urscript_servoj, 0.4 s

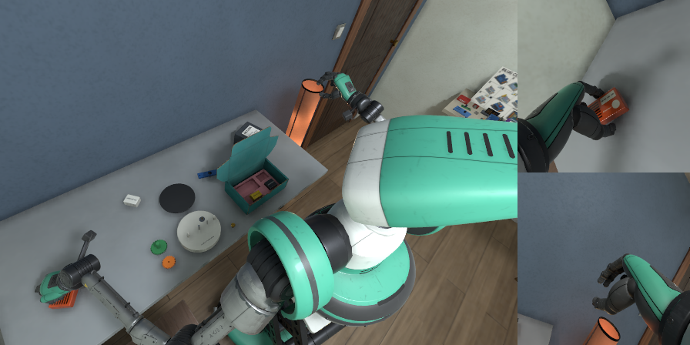R joints 4 66 8 125 -155 27 -134, 544 -301 403, 81 15 -56, 55 10 83, 28, tips 14 16 124, 21 58 125, 4 59 125, -10 40 66, -21 39 60. L joints -17 43 33 85 20 -65 46, 314 690 23, 0 -1 -100, -37 -93 1, 70, tips 17 -18 125, 21 -103 125, 4 -104 125, -10 -40 67, -21 -38 61. Torso joints 355. Base. Camera -63 390 904, 49 -40 -78, -47 -87 15
servoj([0.0618, 1.1604, 0.1408, 2.1846, -2.7048, 0.4769, -2.3411]) # right
rq_move(182) # right
set_thumb([0.014, 0.016, 0.124]) # right
set_index([0.021, 0.058, 0.125]) # right
set_middle([0.004, 0.059, 0.125]) # right
set_ring([-0.010, 0.040, 0.066]) # right
set_little([-0.021, 0.039, 0.060]) # right
servoj([-0.2892, 0.7487, 0.5809, 1.4920, 0.3477, -1.1387, 0.8102]) # left
rq_move(69) # left
set_thumb([0.017, -0.018, 0.125]) # left
set_index([0.021, -0.103, 0.125]) # left
set_middle([0.004, -0.104, 0.125]) # left
set_ring([-0.010, -0.040, 0.067]) # left
set_little([-0.021, -0.038, 0.061]) # left
set_torso([0.355])
set_base([0.000, 0.000, 0.0000])

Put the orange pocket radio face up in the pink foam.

rq_move(181) # right
set_thumb([0.015, 0.016, 0.124]) # right
servoj([-0.2898, 0.7481, 0.5825, 1.4935, 0.3484, -1.1383, 0.8108]) # left
rq_move(119) # left
set_thumb([0.019, -0.033, 0.125]) # left
set_index([0.021, -0.107, 0.124]) # left
set_middle([0.004, -0.092, 0.126]) # left
set_base([0.000, 0.000, -0.0005])
